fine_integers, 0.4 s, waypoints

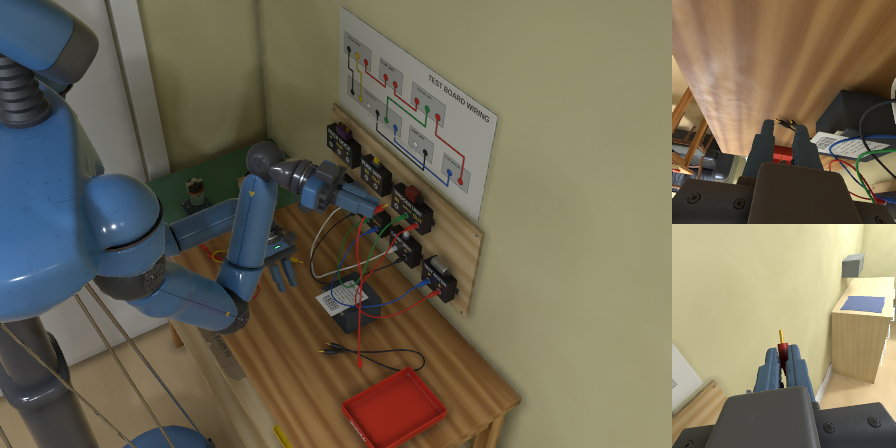R 529 -234 570, 54 -83 -17, -84 -55 0, 10. L 487 49 116, 2 -53 -85, 100 4 0, 22. Base. Camera -58 -1029 1437, 40 62 -68, 84 -54 0
52928,-23407,56988,17754,-9604,14982,1019,48745,4933,11640,18625,19441,-5284,2249,0,0,0

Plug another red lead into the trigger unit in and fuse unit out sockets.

49861,-22636,52988,17805,-9637,14952,0,46663,-2043,11640,15544,18414,-6990,2249,5,42,-1
